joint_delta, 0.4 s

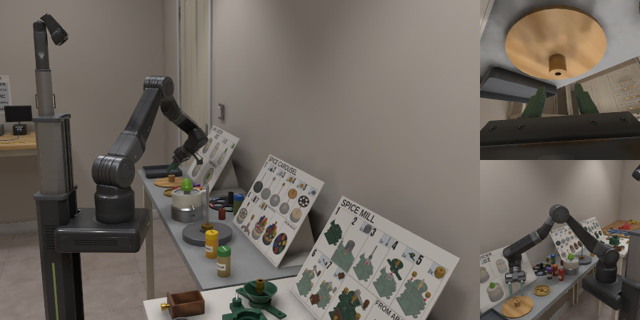R joints -67 55 63 45 70 69, 202 589 77, -62 25 -74, -38 -93 0, 48. Torso joints 491. Camera 474 -1651 641, 3 97 -22, 100 -3 2

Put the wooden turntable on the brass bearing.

R499509499503491495500
